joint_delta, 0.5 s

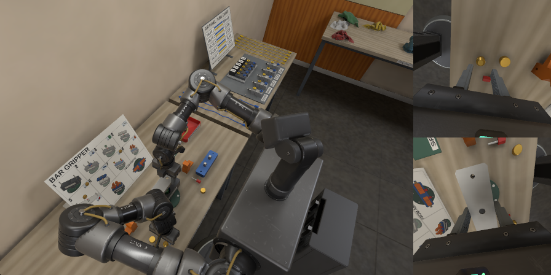R joints 104 3 -109 106 -69 9 -80, 450 -31 959, 0 0 -100, -100 -3 0, 52. L joints 92 15 -122 135 -66 -20 116, 328 155 852, 0 0 -100, 100 3 0, 40. Torso joints 755. Base. Camera 103 384 1886, 27 -59 -76, -86 -50 9

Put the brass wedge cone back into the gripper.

R489473496480506493507491 L483509488500502477489500 B500500500
